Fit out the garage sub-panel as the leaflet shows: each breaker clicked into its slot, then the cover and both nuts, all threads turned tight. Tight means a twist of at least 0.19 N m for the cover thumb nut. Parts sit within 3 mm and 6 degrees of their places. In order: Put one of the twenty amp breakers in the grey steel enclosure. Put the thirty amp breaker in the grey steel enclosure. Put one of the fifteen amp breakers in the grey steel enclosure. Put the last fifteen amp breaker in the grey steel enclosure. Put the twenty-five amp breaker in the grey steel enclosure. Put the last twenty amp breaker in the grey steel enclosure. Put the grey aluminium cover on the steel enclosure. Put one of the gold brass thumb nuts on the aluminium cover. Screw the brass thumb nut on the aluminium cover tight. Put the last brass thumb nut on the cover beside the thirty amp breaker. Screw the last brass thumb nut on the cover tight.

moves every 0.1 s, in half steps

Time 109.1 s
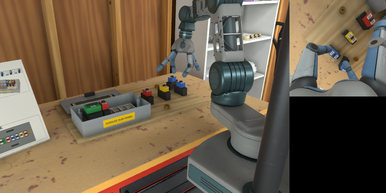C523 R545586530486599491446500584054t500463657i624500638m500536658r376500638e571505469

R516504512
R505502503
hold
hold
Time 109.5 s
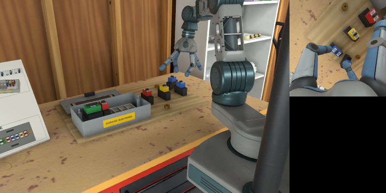C523 R547586531486599491446500584054t500463657i624500638m500536658r376500638e572506471

hold
R497516501500502500500
R496532502500504500500
R498550503500504500500
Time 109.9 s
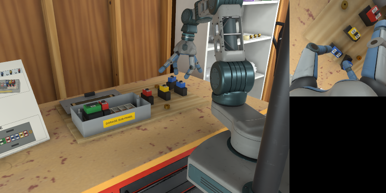C523 R546590532485599491448500585054t500463657i624500638m500536658r376500638e571506471

R499560502
R500554500
R501538498
R501520498
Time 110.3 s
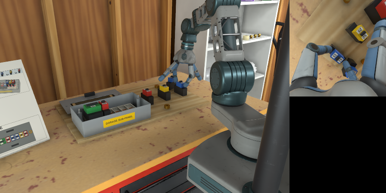C523 R547600532485599491448500586054t500463657i624500638m500536658r376500638e571508474

hold
hold
Rt500504500m500495500
hold
Rt500504500m500495500
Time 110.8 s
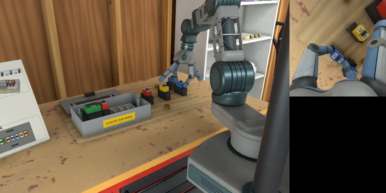C523 R547600532485599491448500586048t500466657i624500638m500533658r376500638e570508474

Rt500504500m500495500
Rt500504500m500495500
Rt500504500m500495500
Rt500504500m500495500
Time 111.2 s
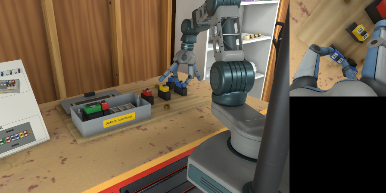C523 R547600532485599491448500586037t500471657i624500638m500528658r376500638e570508474

Rt500504500m500500499
Rt500504498i499500501m500491496r501500500
Rt500509496i496500504m500482492r504500503
R500500500t500513493i493500506m500475488r507500506
R500490500t500514494i493500506m500477489r507500505
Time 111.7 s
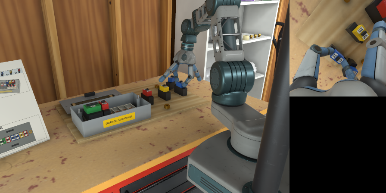C523 R547600532486599491448500586034t500473657i621500641m500526657r380500641e570508474

R500474500i493500506r507500505
R500450500i493500505r507500505
R500430500i493500505r507500505
R500418500i494500504r507500505
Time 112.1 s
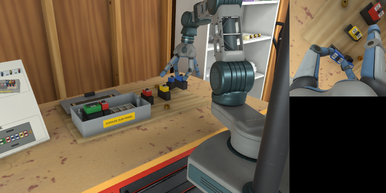C523 R546589532486599492448500586034t500473656i612500648m500526657r388500647e571506471

R500422500i493500505r507500504
R501442498i494500504r507500504
R503466499r508500504
R503488499i500500499
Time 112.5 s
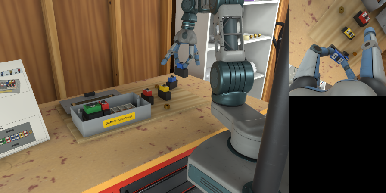C523 R546575532486599492448500586034t500473656i605500652m500526657r396500652e573506472

Ri501500499r505500503
Ri499500500r504500502
Ri495500503r503500502
R499506497
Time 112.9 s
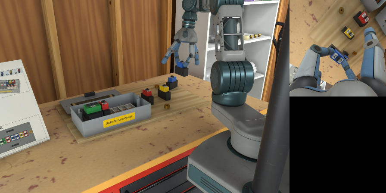C523 R547575532486599491448500586034t500473656i604500653m500526657r402500655e573507473

hold
Rt500512495i506500496r502500501
Ri508500495
Ri508500495
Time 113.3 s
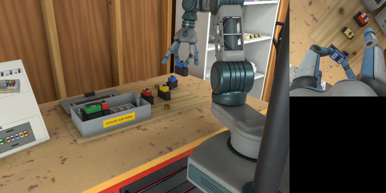C523 R546575532485599491448500586034t500473656i606500652m500526657r403500656e573507473

Ri509500494
Ri508500494
Ri507500495
Ri507500495
